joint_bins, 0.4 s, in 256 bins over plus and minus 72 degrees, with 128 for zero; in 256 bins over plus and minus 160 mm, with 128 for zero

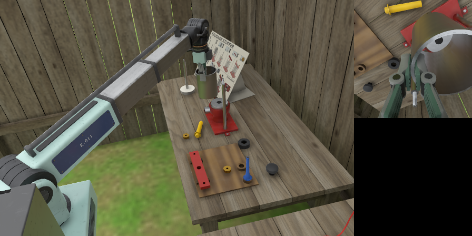R joints 47 98 192 192 -1 -97 72, 622 -614 284, 0 -2 -100, 87 -49 1, 4. Torso joints 656. Base. Camera -569 -367 936, 82 -7 -57, -17 -98 -13

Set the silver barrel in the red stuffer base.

129 123 135 135 128 134 158 0 128 128 128 128
